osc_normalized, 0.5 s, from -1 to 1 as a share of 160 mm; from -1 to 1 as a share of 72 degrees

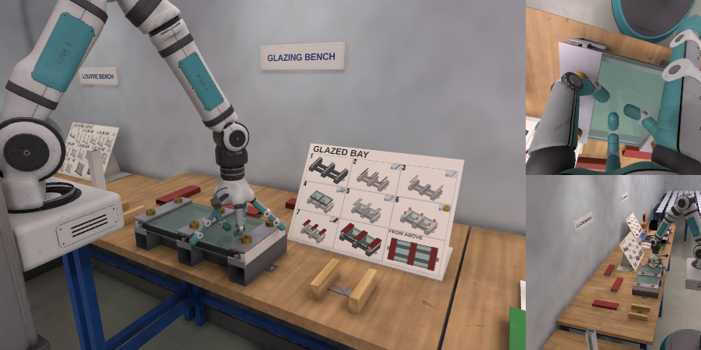R 412 -198 92, -1 0 -100, 65 76 0, 31, tips 0 -22 132, 111 -36 131, 14 19 132, -14 19 133, -113 -37 129. Base. Camera -271 -730 512, 80 52 -30, 54 -84 -2

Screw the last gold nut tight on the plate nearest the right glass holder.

[0.009, -0.301, -0.005, 0.000, 0.000, 0.000, 0.58, 0.000, -0.009, 0.003, 0.000, 0.000, 0.000, 0.000, 0.000, 0.000, 0.000, 0.000, 0.000, 0.000, 0.000, 0.000, 0.000, -0.002, -0.001]
